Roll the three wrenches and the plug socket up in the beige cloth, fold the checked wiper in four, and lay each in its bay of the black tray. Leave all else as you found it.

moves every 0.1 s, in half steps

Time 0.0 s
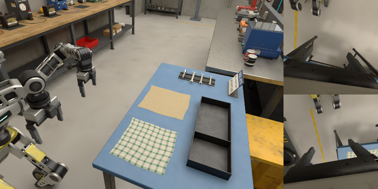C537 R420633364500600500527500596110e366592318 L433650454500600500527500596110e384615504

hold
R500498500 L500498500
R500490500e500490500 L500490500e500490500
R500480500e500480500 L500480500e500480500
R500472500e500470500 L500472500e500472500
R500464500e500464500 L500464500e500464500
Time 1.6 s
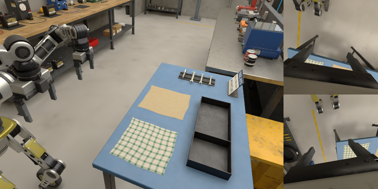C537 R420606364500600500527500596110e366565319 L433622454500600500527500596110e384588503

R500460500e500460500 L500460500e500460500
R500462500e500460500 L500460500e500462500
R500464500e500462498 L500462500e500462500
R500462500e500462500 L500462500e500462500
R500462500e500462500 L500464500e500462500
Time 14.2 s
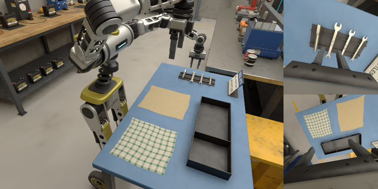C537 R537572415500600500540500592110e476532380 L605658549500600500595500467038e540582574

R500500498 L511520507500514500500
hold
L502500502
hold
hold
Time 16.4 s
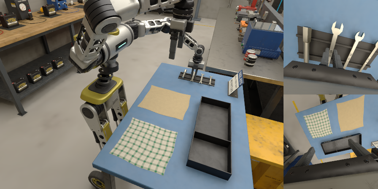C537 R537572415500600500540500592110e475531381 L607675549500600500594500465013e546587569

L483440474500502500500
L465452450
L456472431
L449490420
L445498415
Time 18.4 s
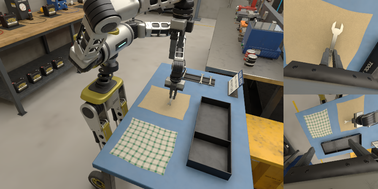C537 R537571415500600500540500592110e475531381 L555670471500600501592500461013e561586535

L500534500
L500510500500502500500
hold
hold
hold
L500502500
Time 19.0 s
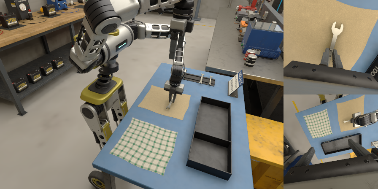C537 R537571415500600500540500592110e475532381 L555677471500600501592500461013e561588534

L500508500
L500510500
L502508500
L500508500
L500510500
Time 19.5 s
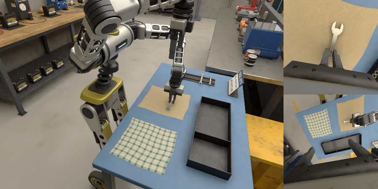C537 R537571415500600500540500592110e475532381 L555679470500600500592500461013e561589533

L500500500
hold
L500500500
hold
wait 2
L500498502500500500510
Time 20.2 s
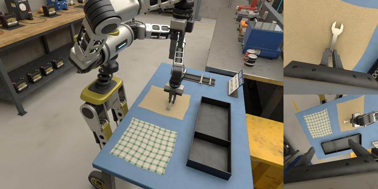C537 R537571415500600500540500592110e475532381 L555679471500600500592500461013e561590533

L500492502
L500468500
L502444502
L518436520
L536442540500498500500
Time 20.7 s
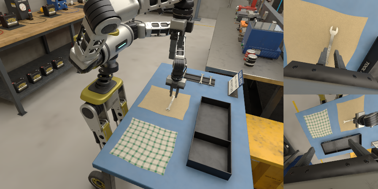C537 R537571414500600500540500592110e475532381 L558667474500600500592500461023e560584538

L554464558
L565486570500498500504e479490564
L568496576e475494564
L570496576e476498554
L568494576e476500548
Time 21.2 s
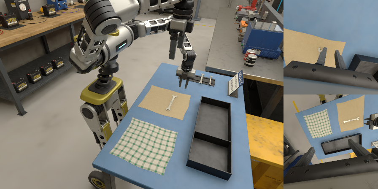C537 R537571415500600500540500592110e475532381 L576663494500600500593500462027e554581555

L568494576e480502538
L568498576500498500500e482504530
L570496576500498500506
L570494576
L568496576500500500510
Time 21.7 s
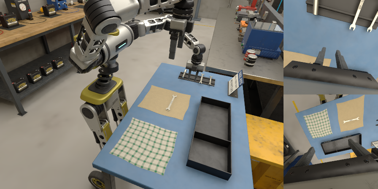C537 R537571415500600500540500592110e475532381 L593662513500600500593500463033e549582564

L568496576
L568496576
L568496574502498498500e507500489
L568496574
L565494570
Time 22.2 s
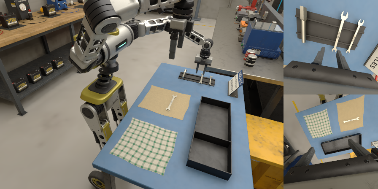C537 R537571415500600500540500592110e475531381 L614660536500600500593500464038e550584563

L555496563500500500500
L537498542
L520498520
L507498507
hold
hold
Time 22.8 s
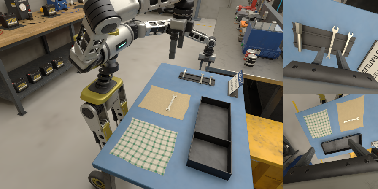C537 R537571415500600500540500592110e475531381 L621660544500600500593500464038e553587558

hold
L504526498500498500500
L506552497
L506560497
L504554498500500498500
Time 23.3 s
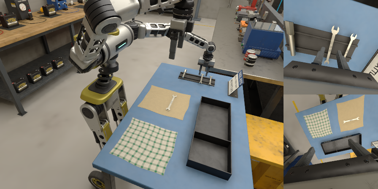C537 R537571415500600500540500592110e475531381 L622670543500600500594500465038e554592554

L502546498
L500538500
L500522500
hold
L500500500
L500500500502500500462
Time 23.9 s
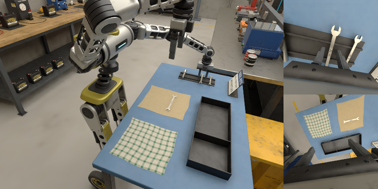C537 R537571415500600500540500592110e475531381 L622677543500600500594499465038e555596551

hold
hold
hold
hold
hold
L500472500e497478512
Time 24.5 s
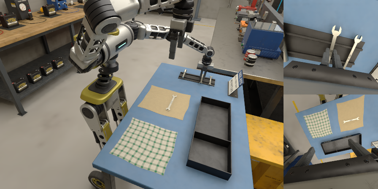C537 R537572415500600500540500592110e475531381 L622677543500600501593500464011e555597551

L496444496e493456523
L478440477
L457452455
L443472437
L434490428498502502500
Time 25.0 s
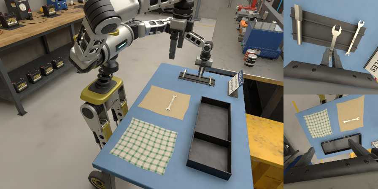C537 R537571415500600500540500592110e475532381 L612664532501600501593500464011e551586561

L432500426
L432500426e493488509
L430498424e498484502
L432498424e500490498
L432500426e507496489
